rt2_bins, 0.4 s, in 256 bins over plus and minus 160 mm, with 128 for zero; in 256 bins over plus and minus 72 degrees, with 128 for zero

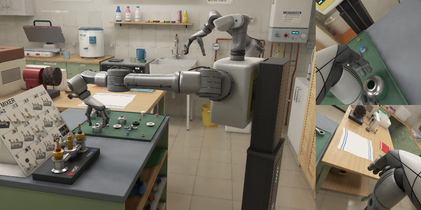R 446 -401 1237, 0 0 -100, 100 0 0, 104, tips 9 -10 133, 25 112 135, 7 113 135, -11 113 131. L 690 237 912, 0 0 -100, 94 34 0, 58, tips 13 -14 134, 26 -88 135, 7 -88 135, -11 -43 71. Base. Camera -352 1360 1464, 49 -82 -28, -86 -52 2

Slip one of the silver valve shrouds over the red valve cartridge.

0 128 128 128 128 128 128 0 128 128 128 128 128 128 128 128 128 128 128 128 128 128 115 128 128 128 113 128 128 128 128 128 128 128 128 128 128 128 128 128 128 128
